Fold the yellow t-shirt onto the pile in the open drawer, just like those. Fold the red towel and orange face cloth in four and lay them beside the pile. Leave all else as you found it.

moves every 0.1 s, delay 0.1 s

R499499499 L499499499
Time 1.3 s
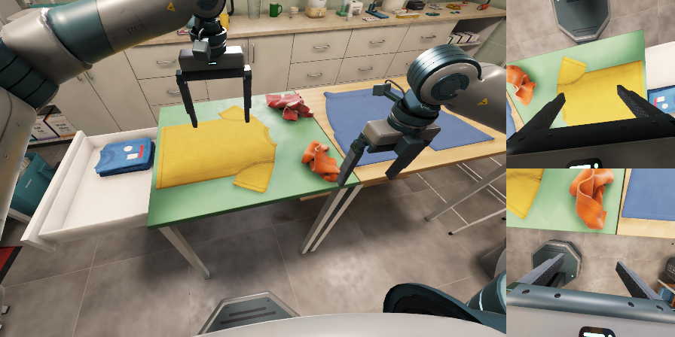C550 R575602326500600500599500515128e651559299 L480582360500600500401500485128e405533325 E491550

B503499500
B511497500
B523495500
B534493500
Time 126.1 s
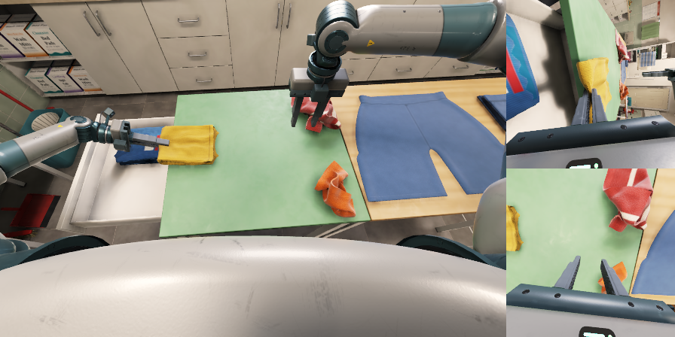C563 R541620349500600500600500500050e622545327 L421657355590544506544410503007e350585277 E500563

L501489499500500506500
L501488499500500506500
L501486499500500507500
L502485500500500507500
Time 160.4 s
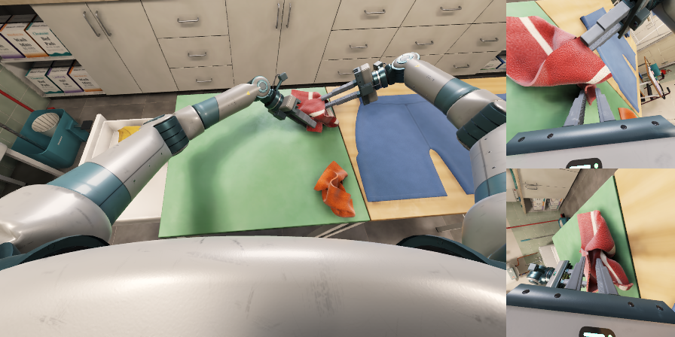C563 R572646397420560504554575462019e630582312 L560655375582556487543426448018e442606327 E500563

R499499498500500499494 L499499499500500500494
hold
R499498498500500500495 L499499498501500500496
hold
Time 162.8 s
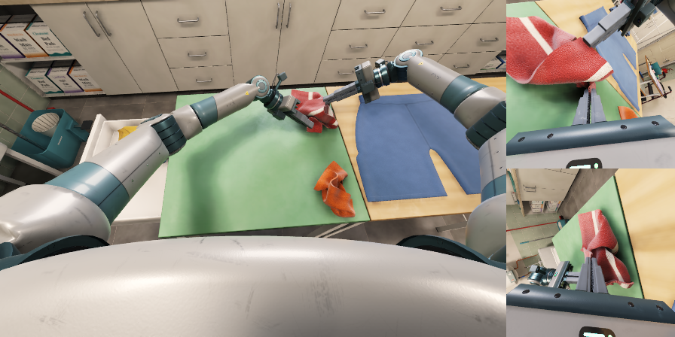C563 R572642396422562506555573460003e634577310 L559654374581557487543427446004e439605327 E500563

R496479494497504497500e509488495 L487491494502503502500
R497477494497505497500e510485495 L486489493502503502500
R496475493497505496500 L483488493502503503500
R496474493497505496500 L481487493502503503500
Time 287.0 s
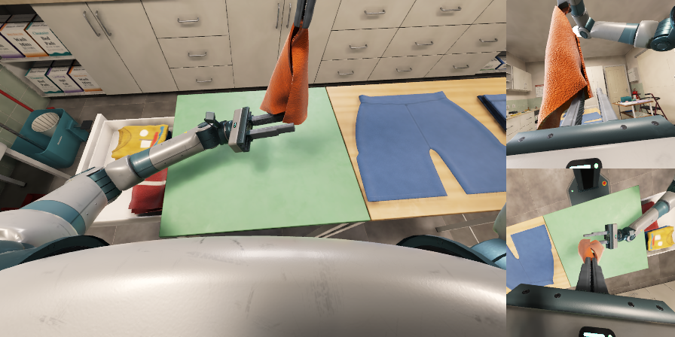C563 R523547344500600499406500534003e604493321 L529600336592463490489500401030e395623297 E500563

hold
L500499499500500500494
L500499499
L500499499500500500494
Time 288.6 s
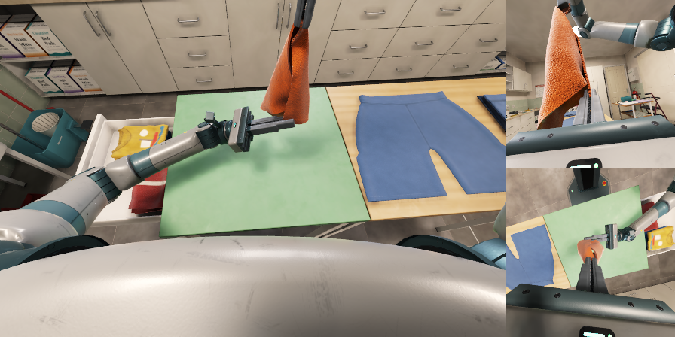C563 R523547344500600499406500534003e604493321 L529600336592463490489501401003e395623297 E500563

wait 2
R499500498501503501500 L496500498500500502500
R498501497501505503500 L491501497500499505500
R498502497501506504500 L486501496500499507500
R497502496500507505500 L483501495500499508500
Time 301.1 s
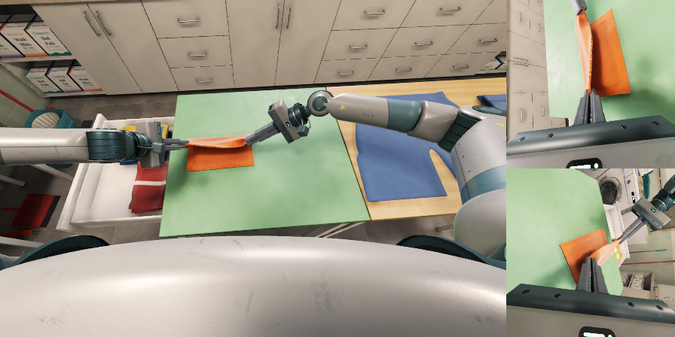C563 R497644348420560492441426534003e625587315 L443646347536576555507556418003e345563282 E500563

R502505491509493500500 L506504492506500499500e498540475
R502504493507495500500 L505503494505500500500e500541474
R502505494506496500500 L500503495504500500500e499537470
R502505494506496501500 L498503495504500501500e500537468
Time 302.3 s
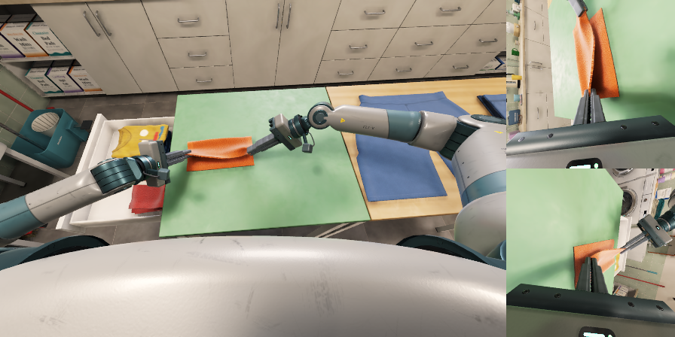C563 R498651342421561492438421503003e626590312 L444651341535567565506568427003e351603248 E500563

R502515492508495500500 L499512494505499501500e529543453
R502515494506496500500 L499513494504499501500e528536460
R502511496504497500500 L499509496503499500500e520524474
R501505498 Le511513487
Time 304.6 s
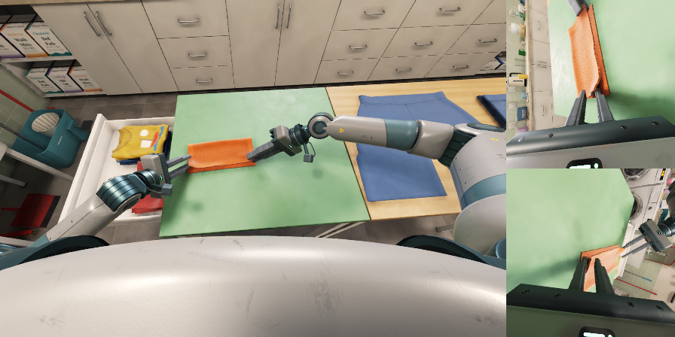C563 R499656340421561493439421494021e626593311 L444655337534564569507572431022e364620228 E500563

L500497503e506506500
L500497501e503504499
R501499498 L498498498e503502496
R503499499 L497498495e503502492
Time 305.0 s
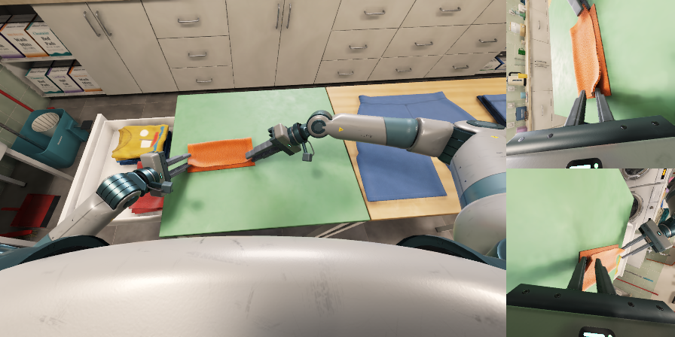C563 R498655339422562493438421494022e626592311 L444655338534564569507572431022e366621228 E500563

R506499499 L495499493e503501488
R508498500 L494498492e503501486
R509498500 L493498490e502499484
R510497500 L492497489e501498483
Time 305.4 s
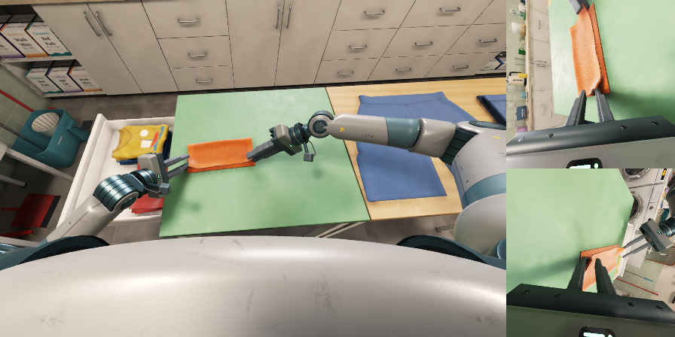C563 R500655339422562493438421494022e628592310 L442655336534564569508572431022e366621223 E500563

R511497500 L491497488e500496482
R512496500 L491496488e500496482
R511495500 L491496487e500495482
R511495500 L491495487e500496482
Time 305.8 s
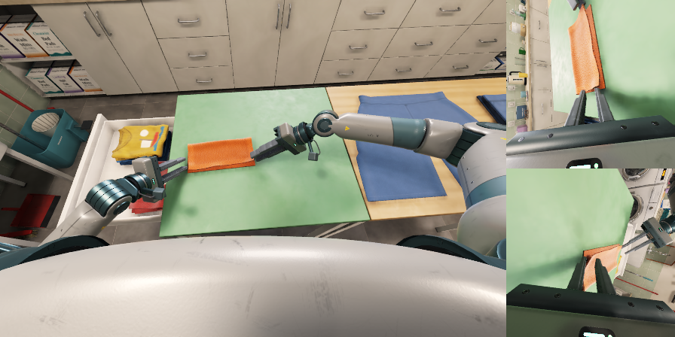C563 R503654340422562493438421494022e630591308 L439654333534564569507572431022e366620217 E500563

R510495500 L491495489e501497483
R510495500 L492495490e502498484
R508495500 L493496491e504499486
R507496500 L495496493e504500488
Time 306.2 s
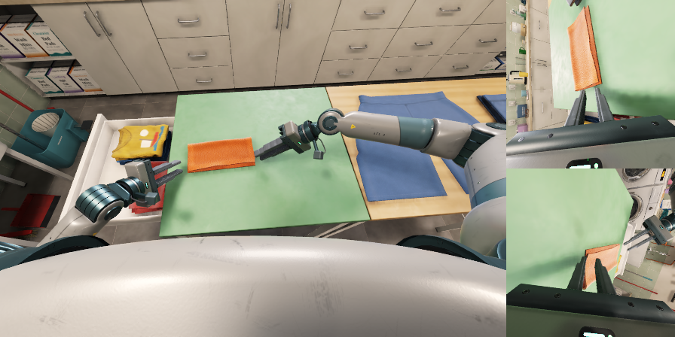C563 R507653340422562493438421494022e633590307 L436652329534564569507572431022e367618211 E500563

L496497495e504501492
Le502501497
hold
hold
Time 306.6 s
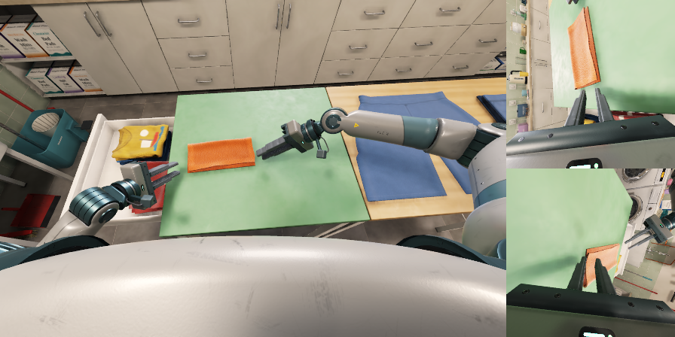C563 R508652340422562493438421494022e633589306 L435652328534564569507572431022e368619209 E500563

hold
Le509508496
Le518515492
Le527521489
Le530523490
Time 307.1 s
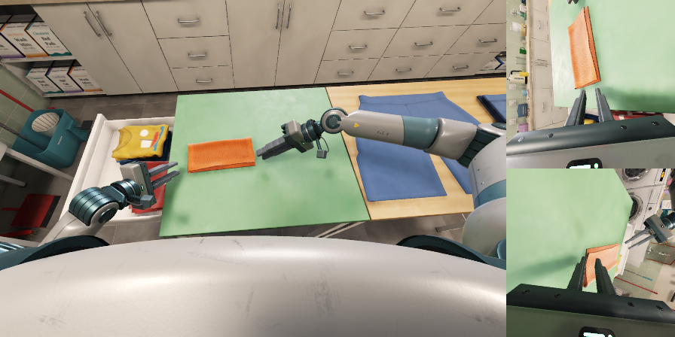C563 R508652340422562493438421494022e633589306 L435652328534564569507572431022e372622207 E500563

Le532523491
R500499499 L499499500501501500500e525518493
R499497499500500498500 L497498500502503500500
R497495500500500496500 L495498501502506501500
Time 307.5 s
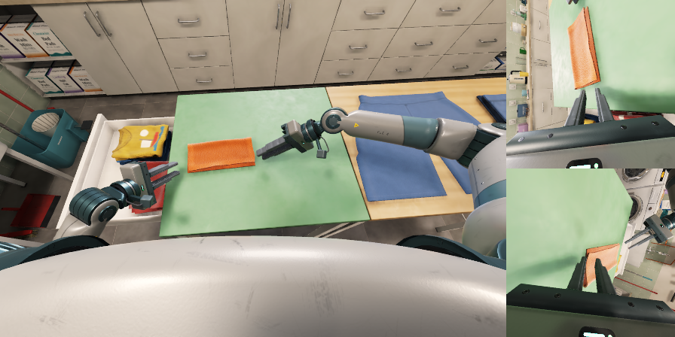C563 R508652340422562493438421494022e633589306 L435652328534563569507572431022e380628204 E500563

R496494500500500494500 L492497501503508501500
R495493500501500493500 L490497502503510501500
R494493499501499492500 L489496502504511500500
R492491499501499491500 L488496503504512500500
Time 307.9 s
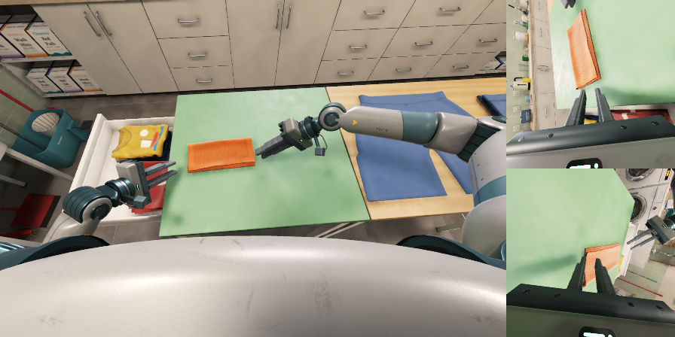C563 R507650341426567493433426494022e631585311 L432651329540562568500574433022e371620206 E500563

R491492500501499490500 L488496503504514500500
R490492501501500489500 L488496504505515500500
R489493501501500489500 L488496505505516500500
R488494501501500488500 L487497505505517500500e458448529
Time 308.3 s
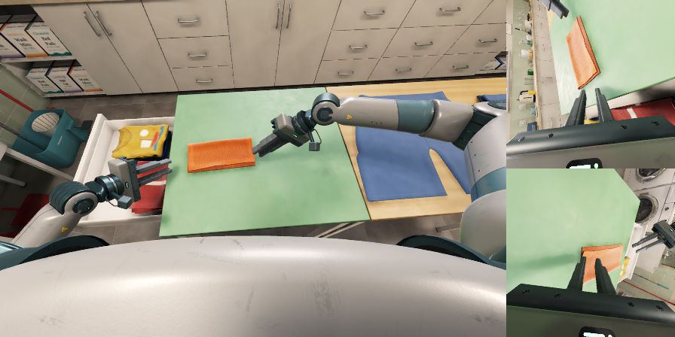C563 R504648341434575493426434493022e626581318 L428650330551558564490577437022e356605211 E500563

R487495501502500488500 L487497505505517501500e464452531
R488495502502500489500 L489498505505515501500e477468524
R492497501 L493497503e495495509
Le512520494
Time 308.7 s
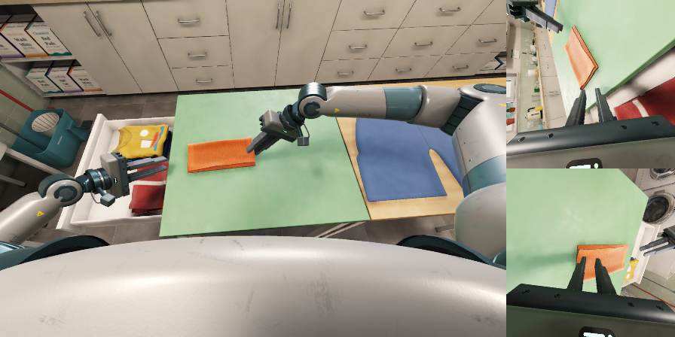C563 R500647342444583494418444492022e618577325 L424650332561555556478580445022e348593219 E500563

R500499498500500499500 Le523536485
Le529541485
Le531542487
Le533542489
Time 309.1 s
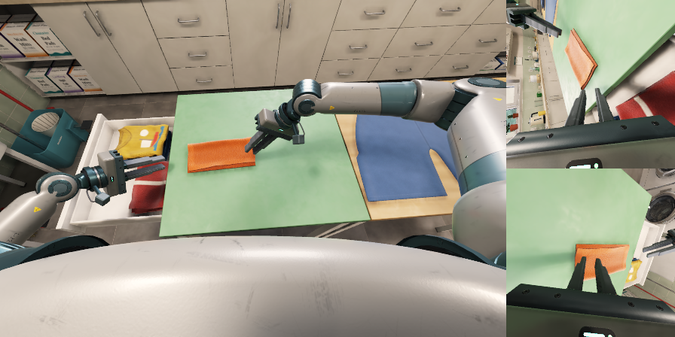C563 R499646342446584495416446492022e617577325 L424649332563555556477581446022e356605214 E500563

Le535542492
Le536541494
Le538539497
Le539538499
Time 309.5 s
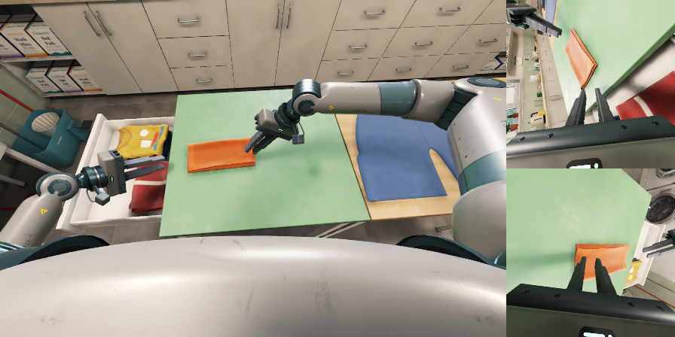C563 R499646342446584495416446492022e617577325 L424649332563555556477581446022e367619211 E500563

R501499499500500500540 L501499500500500500540e540537502
R497500500500500497540 L499500501501504500540e527527508
R491500500501500492539 L496499503503510500534e508512516
R483501502502500488500 L492499505505516501500
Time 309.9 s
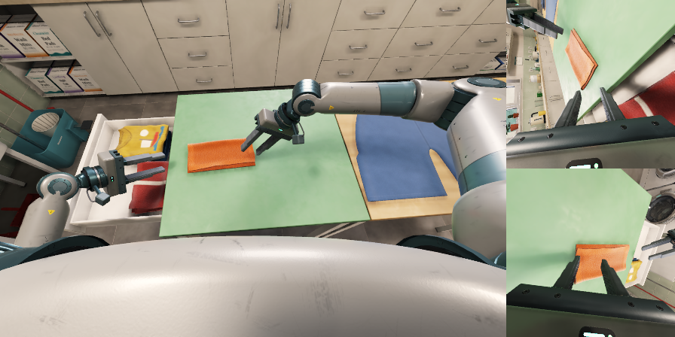C563 R498646342447585494416447492074e615576327 L423649332564554555476581447065e377628213 E500563

R476501503502500485500e449484530 L491500506506519501500
R472501504502500483500 L491502507506520501500
R471501504502500483500 L492503508506520500500
R472501503502500483500 L492505509506519500500
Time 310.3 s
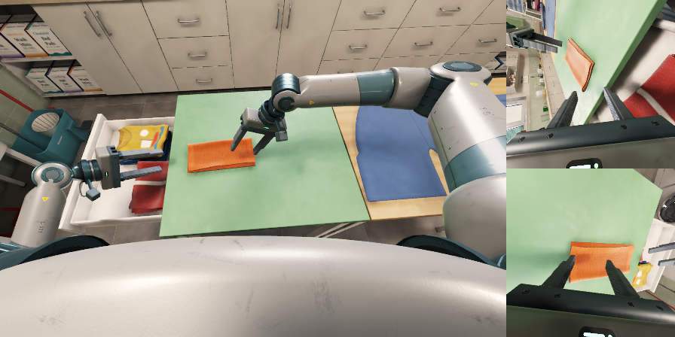C563 R491647343462593496408462491075e597571337 L421650335574552544465584458065e372626222 E500563

R473501503502500484500 L493507509506519500500
R474500503502499484500 L494508508506518501500
R477500503502499485500 L495509508506518501500
R480501502502500487500 L497509506506517501500
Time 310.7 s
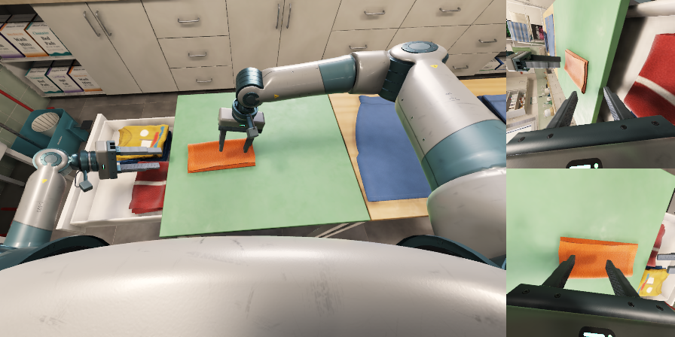C563 R482648344480598498403480490075e577567343 L419653338582549530458587473065e369625234 E500563

R483503501501500490500 L499508505505516501500
R485505501501500492500 L502508503505514501500
R487507501501500494500 L504507502504511501500
R489510501501500495500 L506507501503509501500e509508521
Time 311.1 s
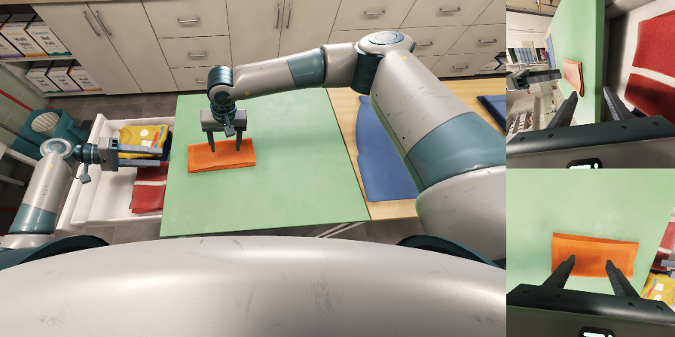C563 R476649345492600499401492490075e564566344 L418656340586548518454588486065e369625243 E500563

R491511501501500495500 L508507501503508501500e518515519
R493511500501500496500 L509504502503507501500e540531524
R494509500501500496500 L510503502502506501500e566545531
R497506500 L509503499e572544531
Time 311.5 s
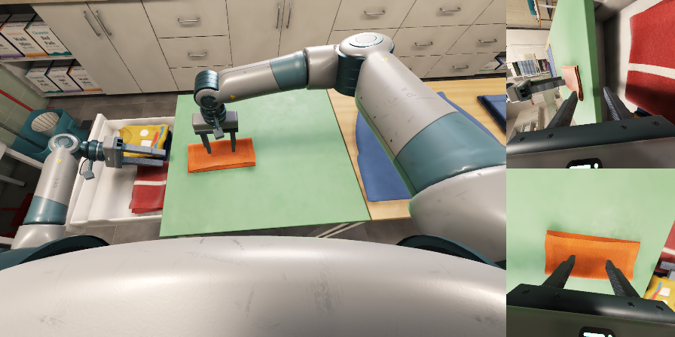C563 R473653346498600499401498490075e557567343 L420658340587548512452588494065e380633250 E500563

R499503500 L507503497499502500500e552529523
L504502497
R500500498
hold
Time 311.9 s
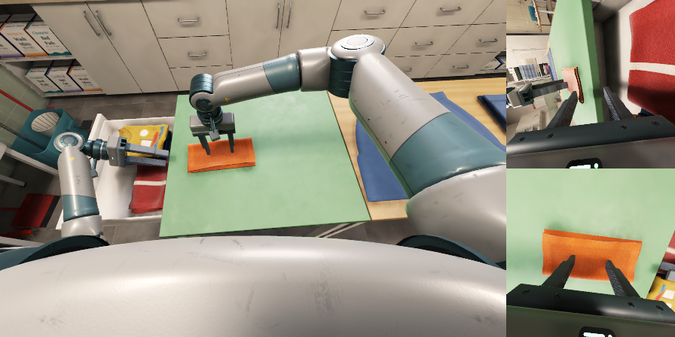C563 R472654346500600500401500490075e555567343 L422659340587548509452588495065e393640255 E500563

hold
hold
hold
hold
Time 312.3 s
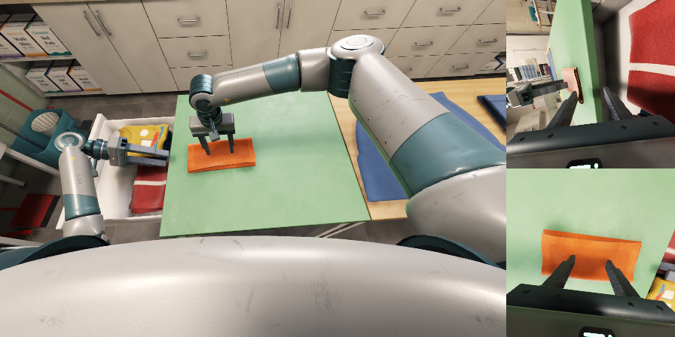C563 R472654346500600500401500490075e555567343 L422659340587548509452588495065e393640255 E500563

hold
R502499499
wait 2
R501499500
hold
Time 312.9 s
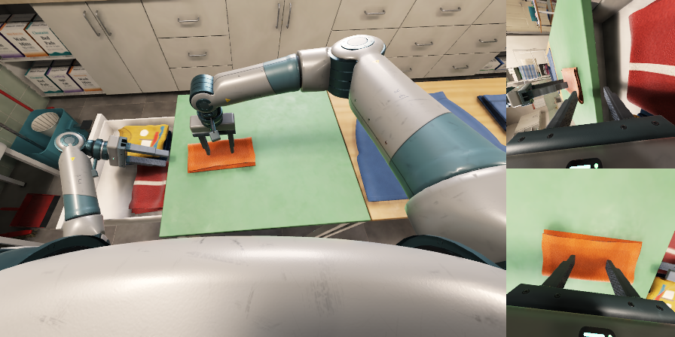C563 R472654346500600500401500490075e555567343 L422659340587548509452588495065e393640255 E500563

hold
R501501499
R501504499
R501506499
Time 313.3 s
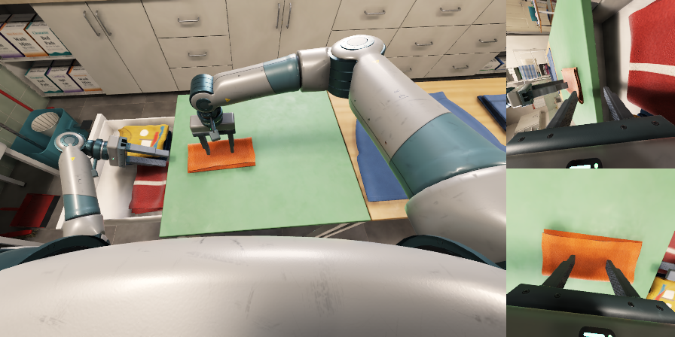C563 R472655346500600500401500490075e555568343 L422659340587548509452588495065e393640255 E500563

R501507499
R501506499
R501506499
R501504499
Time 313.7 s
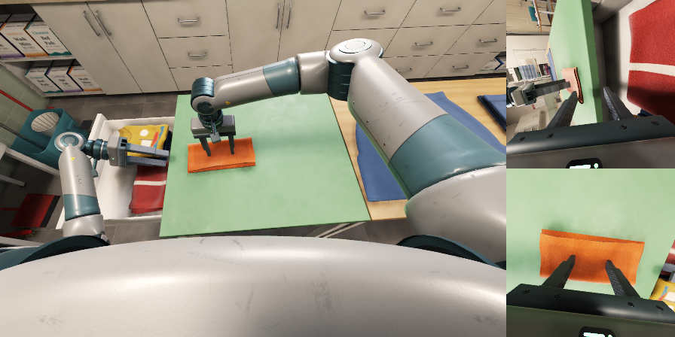C563 R472657346500600500401500490075e555569343 L422659340587548509452588495065e393640255 E500563

R501504499
R500503499
R500503499
R500504499
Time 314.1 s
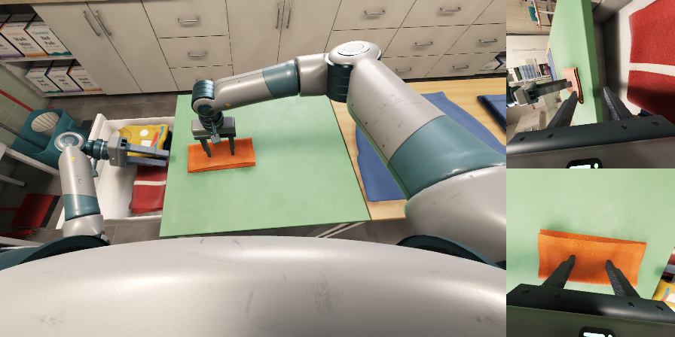C563 R472659346500600500401500490075e554570343 L422659340587548509452588495065e393640255 E500563

R501504499
R501499499
hold
hold
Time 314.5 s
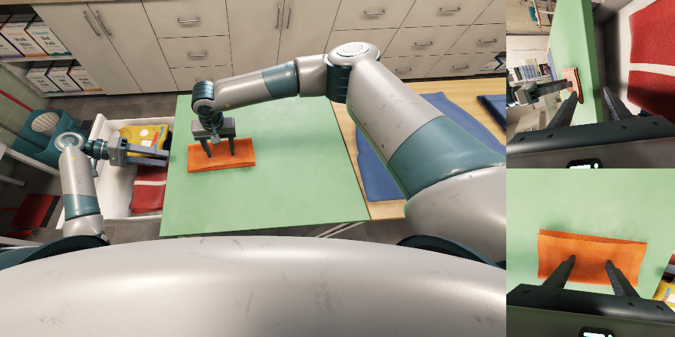C563 R472659346500600500401500490075e554570343 L422659340587548509452588495065e393640255 E500563

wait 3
R500499499
R498500499
R495500498
R491500498
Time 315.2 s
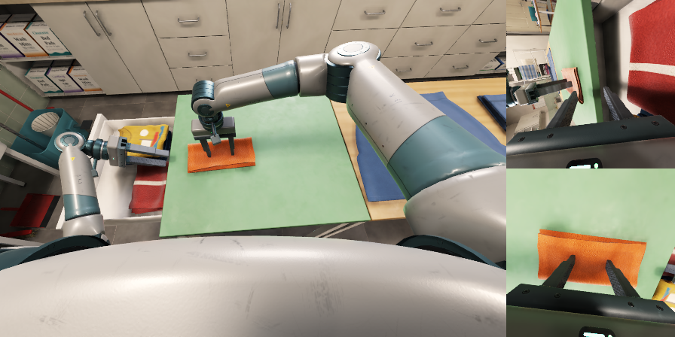C563 R472659346500600500401500490075e554570342 L422659340587548509452588495065e393640255 E500563

R488500497
R486500497
R485500497
R484500497
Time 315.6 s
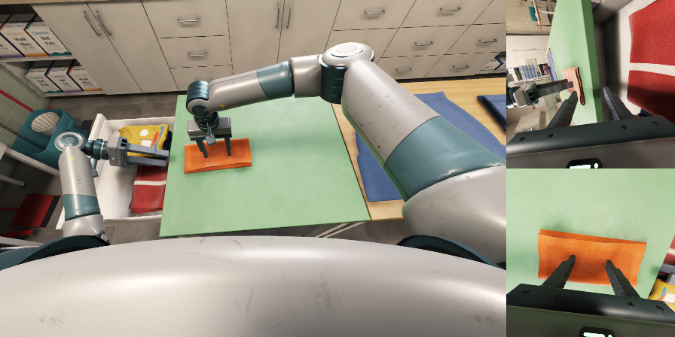C563 R468659345500600500401500490075e549571342 L422659340587548509452588495065e393640255 E500563

R482500497
R481500497
R480500497
R480500497
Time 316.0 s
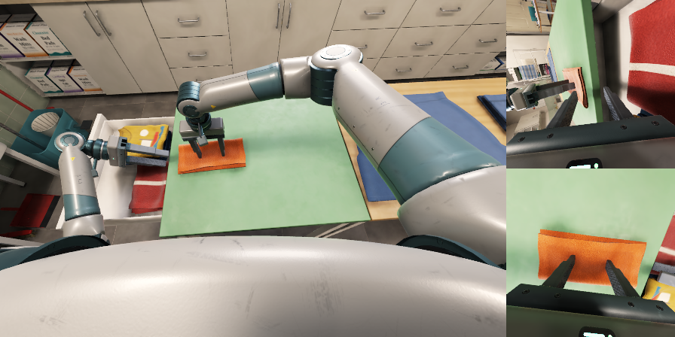C563 R461659345500600500401500490075e543571341 L422659340587548509452588495065e393640255 E500563

R480500497
R480500497
R481500496
R482500497
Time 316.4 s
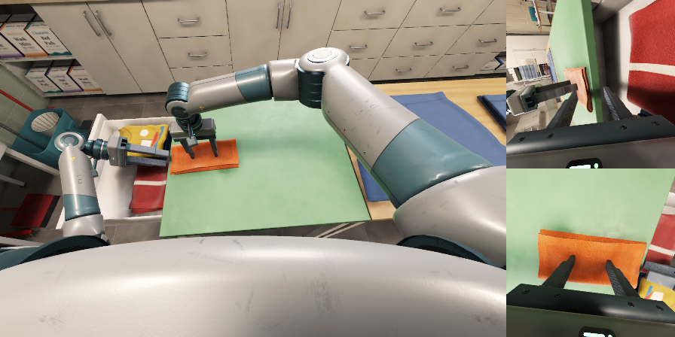C563 R455659344500600500401500490075e537572339 L422659340587548509452588495065e393640255 E500563

R483500497
R485500498
R486500497
R488500498
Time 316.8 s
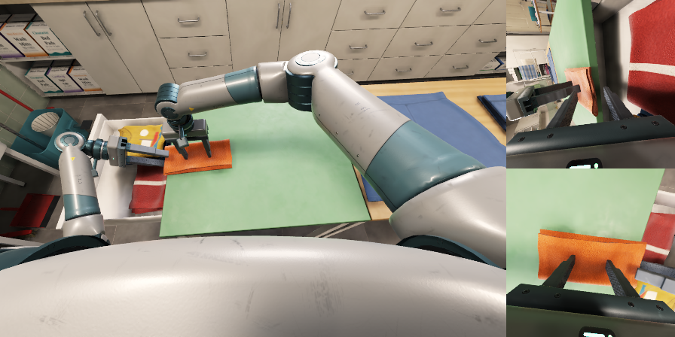C563 R449659343500600500401500490075e531572338 L422659340587548509452588495065e393640255 E500563

R490499498
hold
hold
R500500499
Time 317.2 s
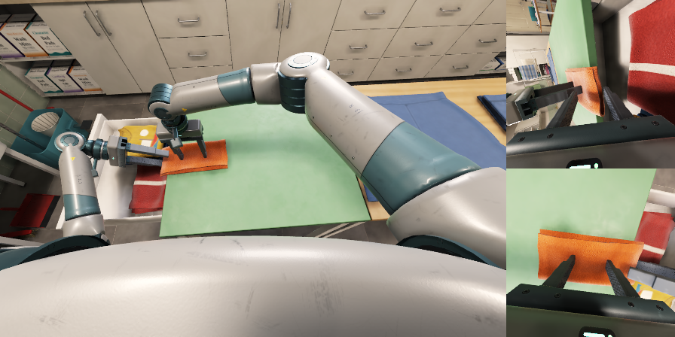C563 R446659343500600500401500490075e529572337 L422659340587548509452588495065e393640255 E500563

hold
hold
L501499499500500500494
hold
hold
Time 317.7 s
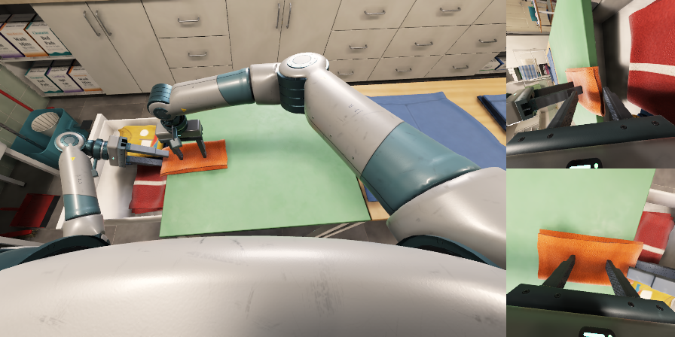C563 R446659343500600500401500490075e529572337 L422659340587548509452588495059e393640255 E500563

L501499499500500500494
hold
L501499499500500500494
hold
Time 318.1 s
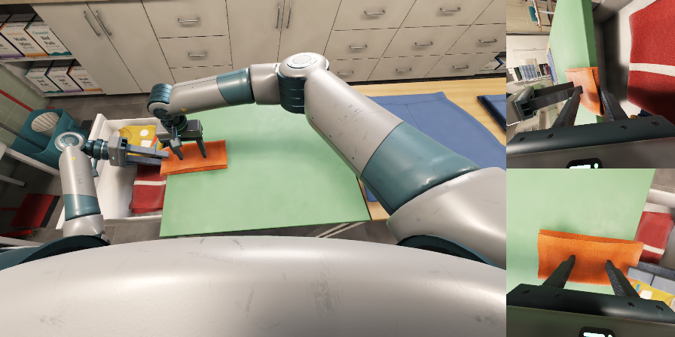C563 R446659343500600500401500490075e529572337 L422659340587548509452588494047e393640255 E500563

L501499499500500500494
hold
L500499499500500500494
hold
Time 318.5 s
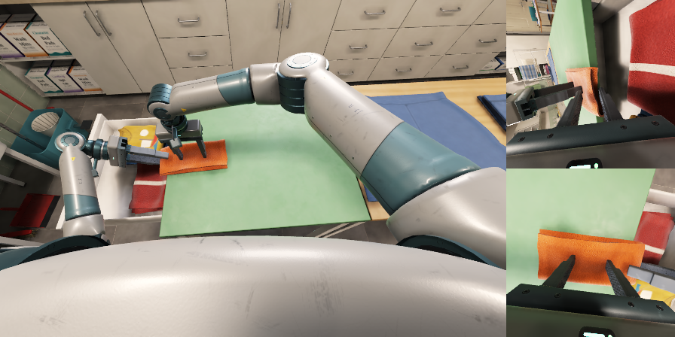C563 R446659343500600500401500490075e529572337 L422659340587548509452588494035e393640255 E500563

L500498499500500500494
hold
L501498500500500500494
hold
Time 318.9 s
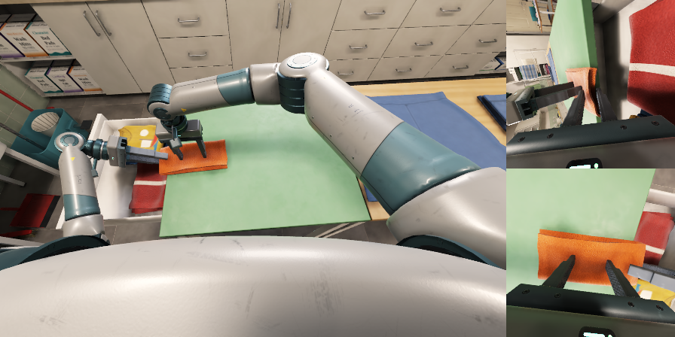C563 R446659343500600500401500490075e529572337 L422659340587548509453588494023e393640255 E500563

L501499499501500501494
hold
L501499499500500500494
L501499499500500500500
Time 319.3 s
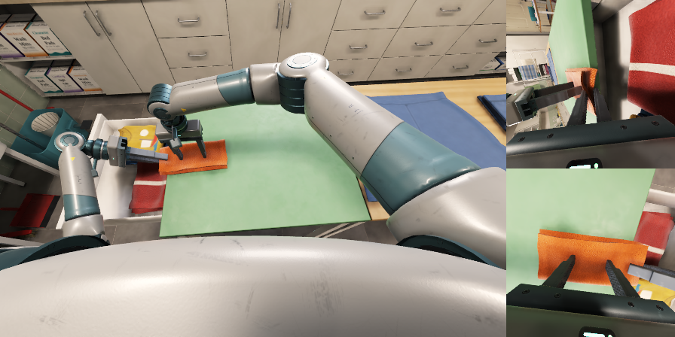C563 R446659343500600500401500490075e529572337 L422659340587548509452588495013e393640255 E500563

L501499500500500500496
hold
L500499499500500500496
hold
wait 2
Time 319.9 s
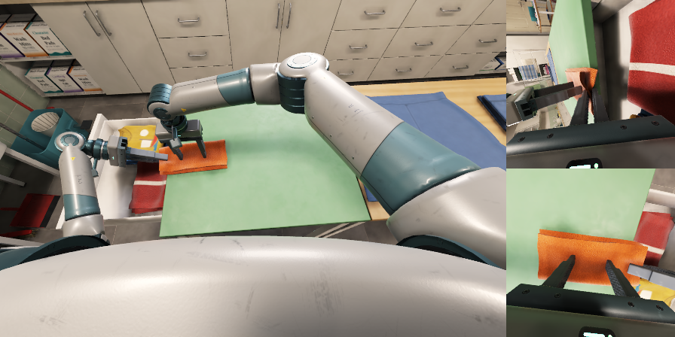C563 R446659343500600500401500490075e529572337 L422659340587548509452588495010e393640255 E500563

L501499499500500500530
L500498499
L500498499500500501540e493496499
L500498499500500501526e489494497
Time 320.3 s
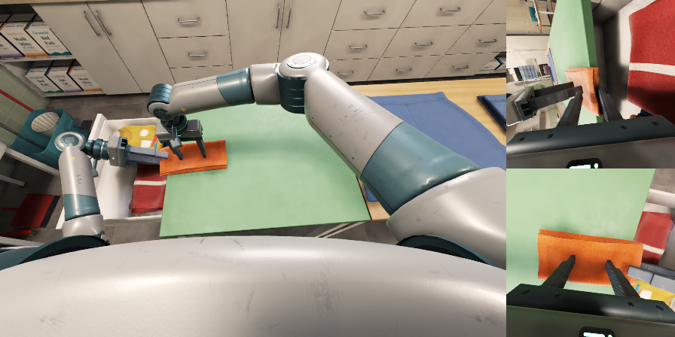C563 R446659343500600500401500490075e529572337 L422659340587548509452588495054e392640255 E500563

L500499499e487493496
Le491496498
hold
Le495497499
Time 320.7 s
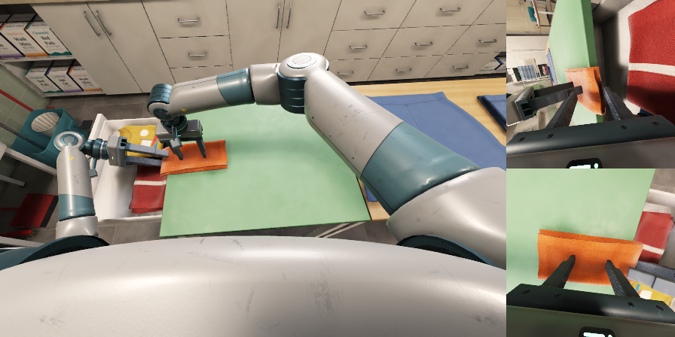C563 R446659343500600500401500490075e529572337 L422659340587549509452587495067e389638254 E500563

L501500499e493496498
Le493496498
hold
hold
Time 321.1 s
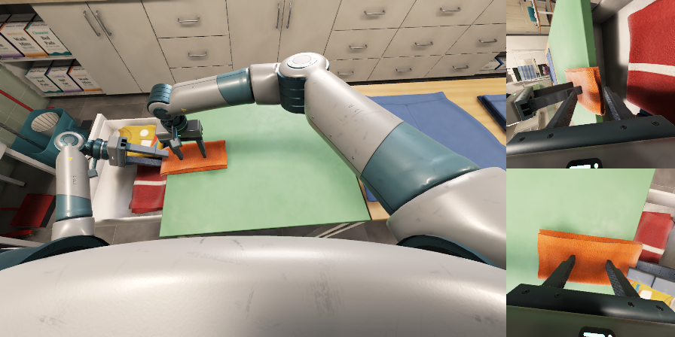C563 R446659343500600500401500490075e529572337 L422659340587549509452587495067e387637253 E500563

hold
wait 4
L502501501496497499500e494496500
L503504503492495499500e489493500
L504506503492495499500e490494500
